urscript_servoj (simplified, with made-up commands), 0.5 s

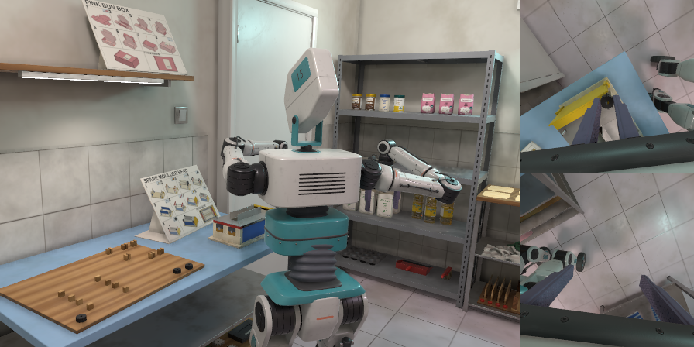R joints -58 68 84 135 99 -115 25, 220 -439 171, 0 0 -100, 0 -100 0, 128. L joints 101 -6 -99 59 -75 87 166, 501 -71 139, -1 0 -100, -98 -21 1, 25. Torso joints 380. Base. Camera -1252 620 635, 93 -32 -19, -32 -95 3
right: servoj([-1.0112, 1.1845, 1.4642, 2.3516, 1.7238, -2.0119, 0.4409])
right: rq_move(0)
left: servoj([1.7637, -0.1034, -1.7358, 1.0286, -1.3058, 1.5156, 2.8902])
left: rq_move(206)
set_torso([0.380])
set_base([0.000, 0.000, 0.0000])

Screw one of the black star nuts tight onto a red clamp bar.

right: servoj([-1.0110, 1.1848, 1.4644, 2.3518, 1.7254, -2.0120, 0.4423])
left: servoj([1.7695, -0.0424, -1.7391, 1.1144, -1.3133, 1.4983, 2.9158])
left: rq_move(255)
